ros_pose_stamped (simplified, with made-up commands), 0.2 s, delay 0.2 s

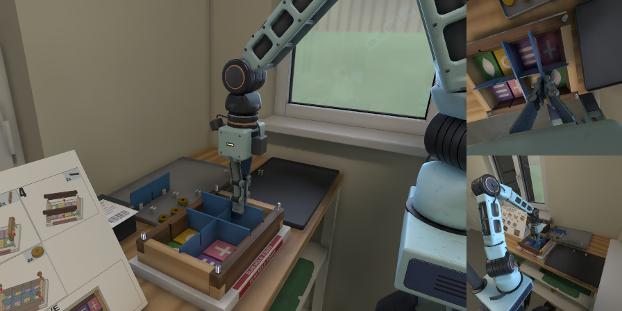R 426 92 883, 0 0 -100, -3 -100 0, 3. Base. Camera 128 668 1237, 45 -82 -35, -87 -49 2
pose: {position: {x: 0.4259, y: 0.0924, z: 0.8828}, orientation: {x: -1.000, y: 0.015, z: 0.001, w: 0.002}}
gripper: {position: 0.0029}
base: {forward: 0.0000, left: 0.0000, turn_left: 0.000}

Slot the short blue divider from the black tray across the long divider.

pose: {position: {x: 0.4256, y: 0.0922, z: 0.8667}, orientation: {x: -1.000, y: 0.016, z: 0.000, w: 0.002}}
gripper: {position: 0.0000}
base: {forward: 0.0000, left: 0.0001, turn_left: 0.000}
